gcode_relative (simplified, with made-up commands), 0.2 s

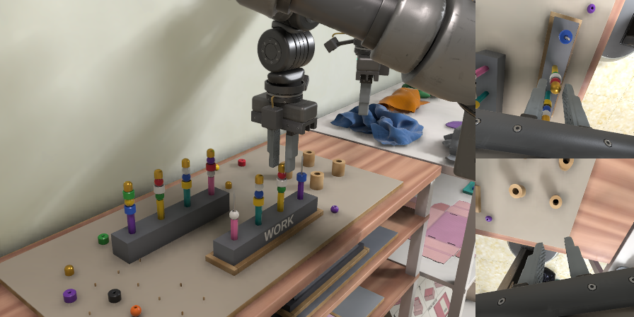R 421 -99 187, 0 1 -100, 46 -89 -1, 29. L 420 209 153, 0 0 -100, -100 0 0, 25. Base. Camera -70 906 521, 60 -70 -39, -76 -65 0

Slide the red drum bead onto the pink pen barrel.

T2 G91 G1 X10.0 Y-7.2 Z14.1 A-0.4 B0.1 C4.9 S31.5
